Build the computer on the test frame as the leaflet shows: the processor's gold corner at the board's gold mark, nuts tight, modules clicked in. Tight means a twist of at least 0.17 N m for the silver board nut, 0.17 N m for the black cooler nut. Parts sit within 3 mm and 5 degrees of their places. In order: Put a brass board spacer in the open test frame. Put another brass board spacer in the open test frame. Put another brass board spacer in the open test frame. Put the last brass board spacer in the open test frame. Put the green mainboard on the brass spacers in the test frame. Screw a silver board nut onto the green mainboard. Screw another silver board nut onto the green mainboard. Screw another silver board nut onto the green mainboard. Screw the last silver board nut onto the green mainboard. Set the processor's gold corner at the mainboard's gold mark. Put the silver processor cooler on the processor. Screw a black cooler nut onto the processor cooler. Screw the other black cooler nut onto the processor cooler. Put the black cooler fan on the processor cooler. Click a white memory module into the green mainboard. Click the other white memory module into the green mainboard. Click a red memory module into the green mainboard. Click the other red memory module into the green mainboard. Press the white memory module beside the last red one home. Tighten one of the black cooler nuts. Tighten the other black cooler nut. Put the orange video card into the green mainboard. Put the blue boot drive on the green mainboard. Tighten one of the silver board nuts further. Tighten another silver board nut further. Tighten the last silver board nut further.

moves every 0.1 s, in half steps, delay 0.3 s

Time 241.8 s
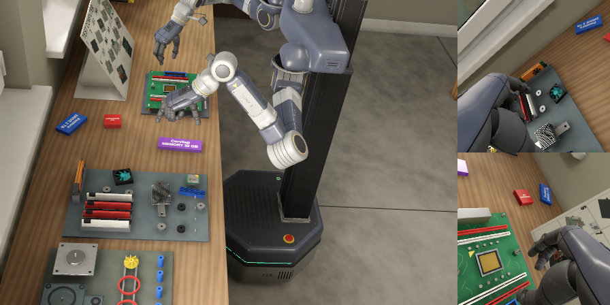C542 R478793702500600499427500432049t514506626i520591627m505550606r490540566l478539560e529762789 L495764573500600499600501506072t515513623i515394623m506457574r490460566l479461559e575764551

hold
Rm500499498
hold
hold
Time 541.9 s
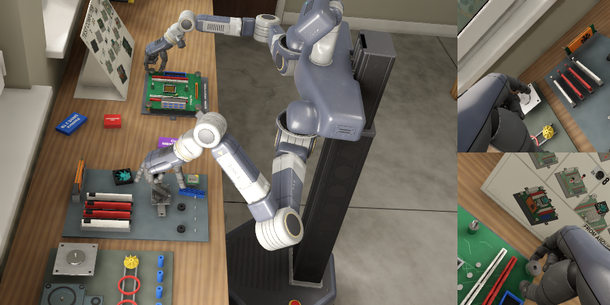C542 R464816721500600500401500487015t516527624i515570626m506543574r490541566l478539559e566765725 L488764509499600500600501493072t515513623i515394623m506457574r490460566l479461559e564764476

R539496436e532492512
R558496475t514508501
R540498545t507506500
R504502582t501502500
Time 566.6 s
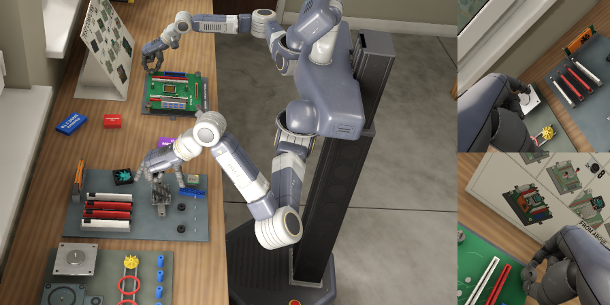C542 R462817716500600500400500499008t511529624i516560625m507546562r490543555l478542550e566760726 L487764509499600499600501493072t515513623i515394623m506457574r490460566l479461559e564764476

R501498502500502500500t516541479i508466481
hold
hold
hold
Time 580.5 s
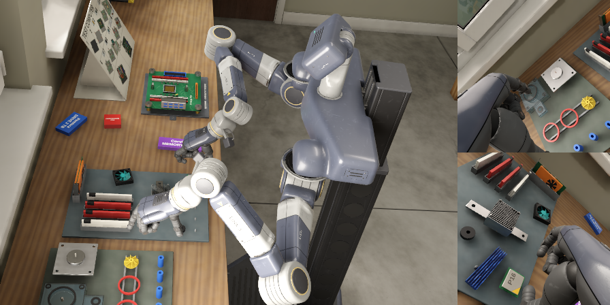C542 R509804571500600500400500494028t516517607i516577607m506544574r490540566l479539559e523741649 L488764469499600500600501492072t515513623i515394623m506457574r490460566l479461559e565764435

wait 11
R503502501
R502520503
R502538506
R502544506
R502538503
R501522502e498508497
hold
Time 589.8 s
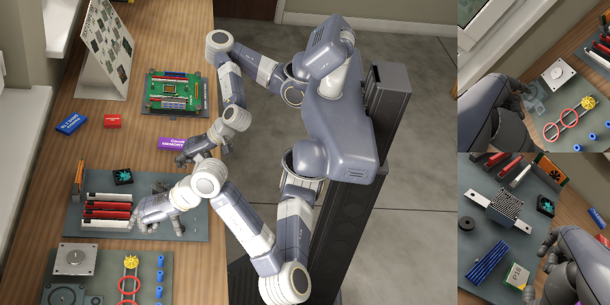C542 R510813573500600500400500496028t516517607i516577607m506544574r490540566l479539559e523747650 L488764469499600500600501492072t515513623i515394623m506457574r490460566l479461559e565764435

hold
hold
hold
R501500502
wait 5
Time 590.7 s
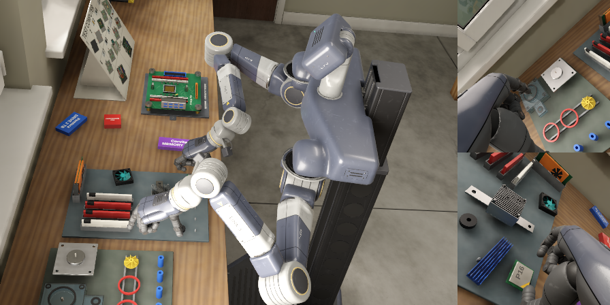C542 R510814573500600500400500496028t516517607i516577607m506544574r490540566l479539559e523748650 L488764469499600500600501492072t515513623i515394623m506457574r490460566l479461559e565764435

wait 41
R501500502
R501510502
R501520502e498506497
R503526501e496506498
R503528501
R503526501
R501520502
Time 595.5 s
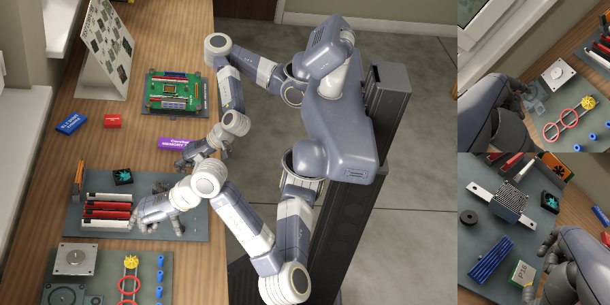C542 R510818573500600500400500496028t516517607i516577607m506544574r490540566l479539559e522749649 L488764469499600500600501492072t515513623i515394623m506457574r490460566l479461559e565764435

R501510502
hold
hold
hold
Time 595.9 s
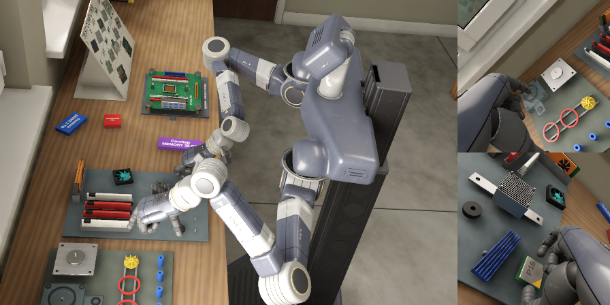C542 R510823573500600500400500496028t516517607i516577607m506544574r490540566l479539559e522752648 L488764469499600500600501492072t515513623i515394623m506457574r490460566l479461559e565764435

hold
Rt501506499i501495500
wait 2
Rt500502500i500495500
Ri500495500
Rt500499500
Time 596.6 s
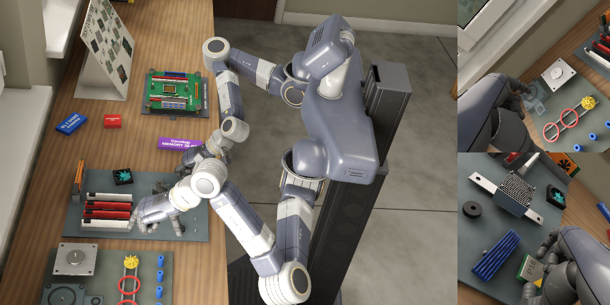C542 R510823573500600500400500496020t517523606i517572607m506544574r490540566l479539559e522752648 L488764469499600500600501492072t515513623i515394623m506457574r490460566l479461559e565764435

Rt500498500i500499500
Rt500501499i500498499m500500498r500500499l500500499
Rt500504499i501496499m500500497r500500497l500500497
Ri501495499m500500497
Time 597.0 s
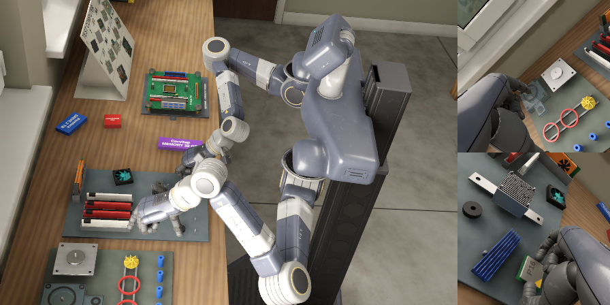C542 R510823573500600500400500496019t517522606i517568607m506544574r490540566l479539559e522752648 L488764469499600500600501492072t515513623i515394623m506457574r490460566l479461559e565764435

Rm500500497r500500497
Rm500500497r500500497l501501498
Rm500500497l501501498
Rt500503499m500500497r500500497l501501498
Ri501494498m500500497r500500497l500500498
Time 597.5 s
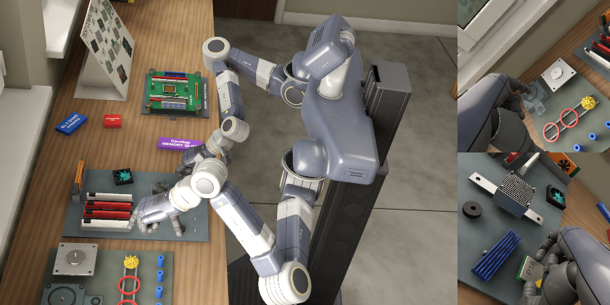C542 R510822573500600500400500496017t517523606i517568608m506544570r490540562l479540556e522752648 L488764469499600500600501492072t515513623i515394623m506457574r490460566l479461559e565764435

hold
Rm500500497r500501497l500500498
hold
hold
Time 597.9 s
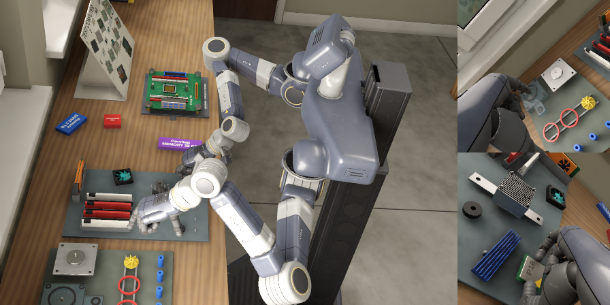C542 R510822573500600500400500496017t517524607i517568608m506544566r490540559l479540554e522752648 L488764469499600500600501492072t515513623i515394623m506457574r490460566l479461559e565764435

Ri500495498m500501498r499501499l500501499
hold
hold
Rr500502499
hold
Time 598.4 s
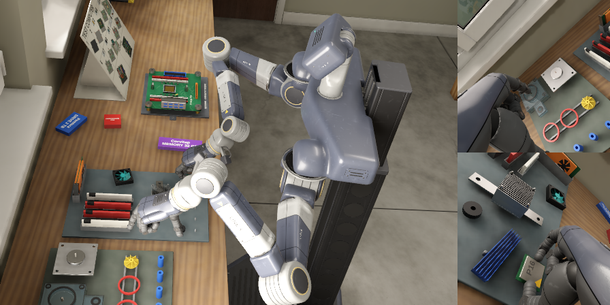C542 R510822573500600500400500496018t517524607i517568608m506544563r490541557l478541552e522752648 L488764469499600500600501492072t515513623i515394623m506457574r490460566l479461559e565764435

hold
R501472504500506500500
R499442513500514500500
R495432535500524500500e513458520
R488434558500530500500
R483452579500534500500
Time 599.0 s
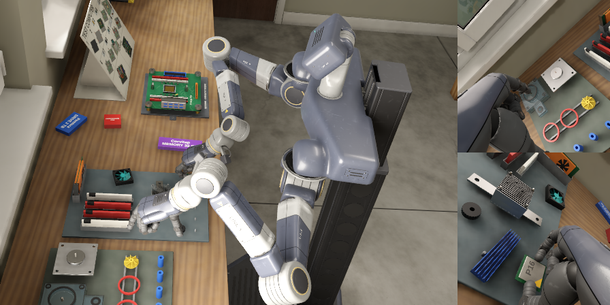C542 R509818573500600500400500499018t517524607i517568608m506545563r490543556l478542551e522749649 L488764469499600500600500492072t515513623i515394623m506457574r490460566l479461559e565764435

R480472593500534500500
R479488598500534500500e558488565
R480496600500534500500e561490558
R479498598500534500500e559496549
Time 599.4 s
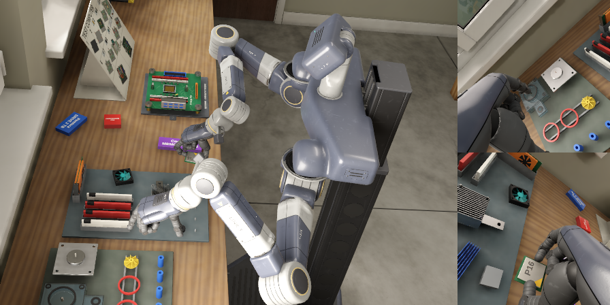C542 R506806587500600500403500523018t517524607i517568608m506545563r490543556l478542551e531743661 L488764469499600500600501492072t515513623i515394623m506457574r490460566l479461559e565764435

R478500597500534500500e558500548
R479500598502534499500e554498538
R479500598502534499500e553496532
R477500599501534502500e548500525
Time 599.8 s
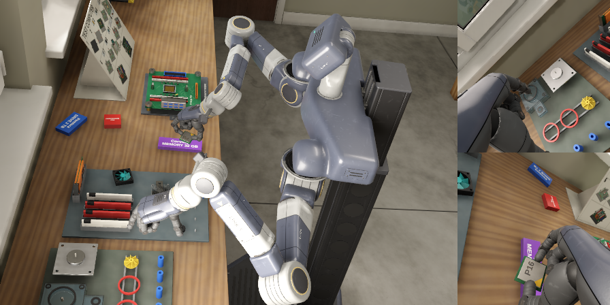C542 R501805609500600499412500548018t517524607i517568608m506545563r490543556l478542551e545742673 L488764469499600500600501492072t515513623i515394623m506457574r490460566l479461559e565764435

R476498598501534502500e544498523
R479498598500534500500e537498516
R479500598500536500500e531502513
R478498597501534502500e523500509
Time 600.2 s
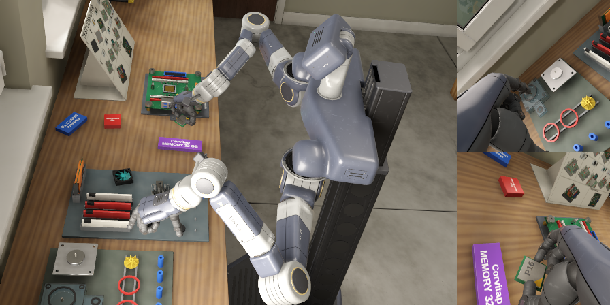C542 R496805631500600500428500569018t517524607i517568608m506545563r490543556l478542551e556741680 L488764469499600500600501492072t515513623i515394623m506457574r490460566l479461559e565764435

R478498597501534502500e516502506
R479498598500534500500e509506503
R479500598500534500500e504508502
R478500597501534502500e497506499
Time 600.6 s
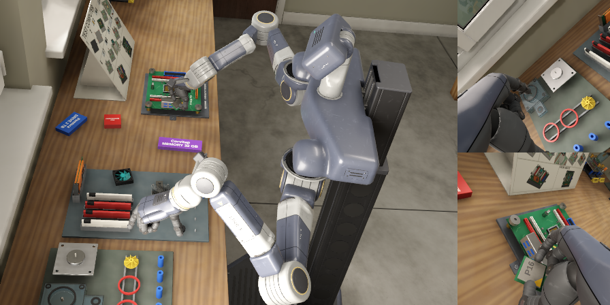C542 R491805653500600499449500586018t517524607i517568608m506545563r490543556l478542551e563741683 L488764469499600499600501492072t515513623i515394623m506457574r490460566l479461559e565764435

R480502595503534501500e488506496
R480508593502534499500e482512495
R482518582500530500500e479518494
R488532551501522502500e482522495
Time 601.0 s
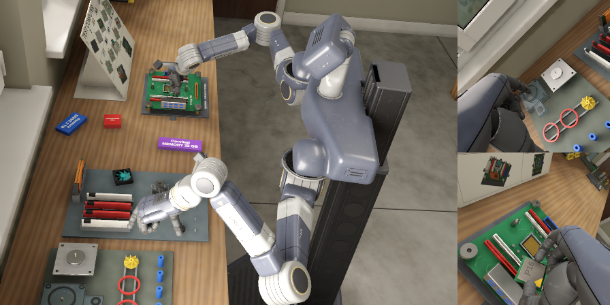C542 R485806675500600499473501596018t517524607i517568608m506545563r490543556l478542551e563743683 L488764469499600499600501492072t515513623i515394623m506457574r490460566l479461559e565764435

R497540524501516502500e485524496
R499528506
hold
R502498499503500501500
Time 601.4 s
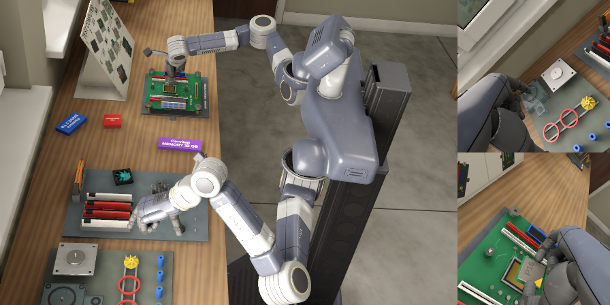C542 R482811690500600499493501600018t517524607i517568608m506545563r490543556l478542551e559747682 L488764469499600499600501492072t515513623i515394623m506457574r490460566l479461559e565764435

hold
hold
hold
hold
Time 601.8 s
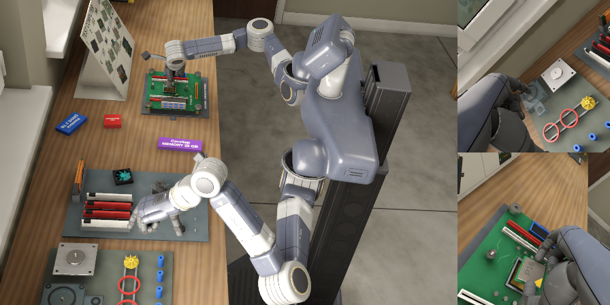C542 R482814691500600500496500600018t517524607i517568608m506545563r490543556l478542551e559748682 L488764469499600499600501492072t515513623i515394623m506457574r490460566l479461559e565764435

hold
R503498498
hold
hold
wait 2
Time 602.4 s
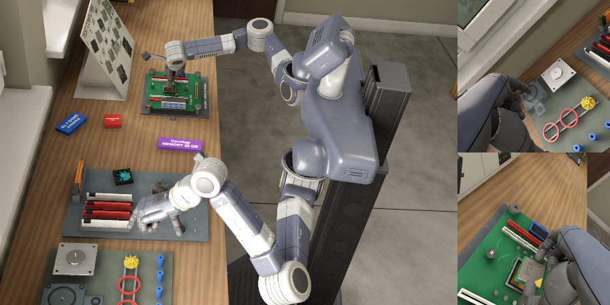C542 R482814690500600500496500600018t517524607i517568608m506545563r490543556l478542551e559748682 L488764469499600499600501492072t515513623i515394623m506457574r490460566l479461559e565764435

hold
hold
hold
hold
hold
Rt499503498
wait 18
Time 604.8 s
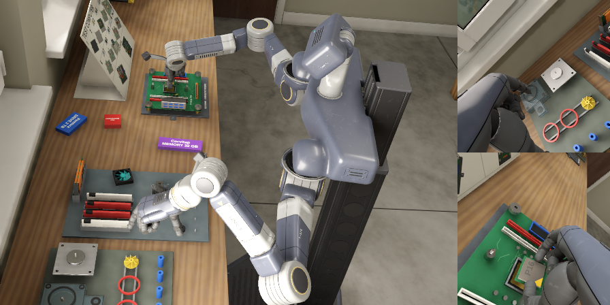C542 R482814690500600500496500600018t517524607i517568608m506545563r490543556l478542551e559748682 L488764469499600499600501492072t515513623i515394623m506457574r490460566l479461559e565764435

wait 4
R502502499497500502500
R504506499496502505500
R504508499496502508500
R504508499496500508500
R504508499494500506500
R503510501496500505500
R503510501
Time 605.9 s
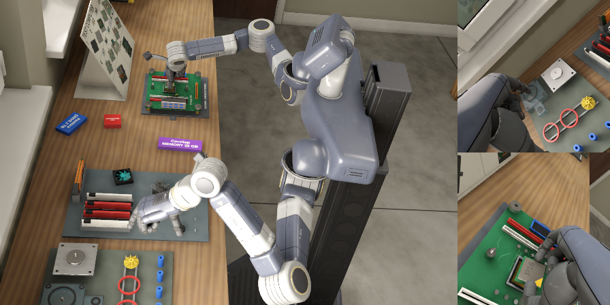C542 R482815690496600497496503600018t517524607i517568608m506545563r490543556l478542551e561750683 L488764469499600499600501492072t515513623i515394623m506457574r490460566l479461559e565764435

R503510501
R502510499
R500508500
R500508500
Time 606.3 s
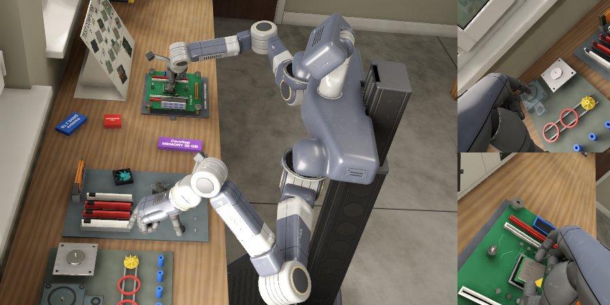C542 R482818690493600495496505600018t517524607i517568608m506545563r490543556l478542551e563752683 L488764469499600499600501492072t515513623i515394623m506457574r490460566l479461559e565764435

R503508501
R503506501
hold
hold
